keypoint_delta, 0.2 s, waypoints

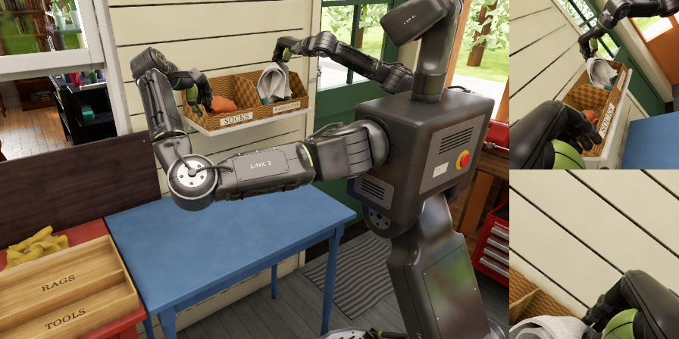R 72 242 1320, -45 75 49, -49 -67 56, 0, tips 11 34 124, 21 48 125, 1 50 127, -12 47 122, -28 49 109. L -147 288 927, 16 92 35, -39 38 -84, 28, tips 15 -25 124, 21 -68 125, 4 -69 125, -12 -69 122, -28 -71 109. Base. Camera 1536, -1 46 89, 100 2 0

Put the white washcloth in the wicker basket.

R486502517505504496509511492t508531486i498483491m504488493r500500500l500500500 L500500500t500500500i500499500m500499500r500500500l500501500 B500500500
